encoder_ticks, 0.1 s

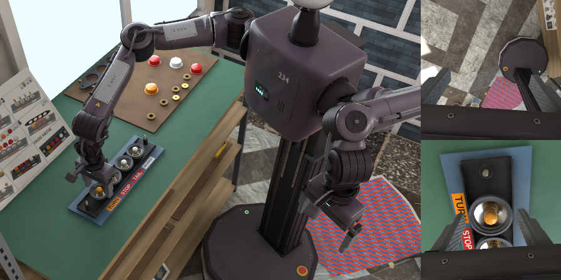R joints 88 28 -114 62 -67 10 102, 588 -236 58, 0 0 -100, 41 -91 0, 72. L joints 14 139 2 120 -77 50 120, 340 383 409, 0 0 -100, 0 -100 0, 110. Torso joints 826. Base. Camera 889 632 1247, -44 -51 -74, -79 61 5
3050,2370,755,2757,1285,2156,3210,72,2206,3630,2069,3412,1169,2617,3418,110,826,0,0,2048

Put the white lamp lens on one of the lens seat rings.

3093,2421,742,2843,1276,2154,3237,72,2208,3632,2070,3412,1167,2619,3417,110,825,0,0,2048
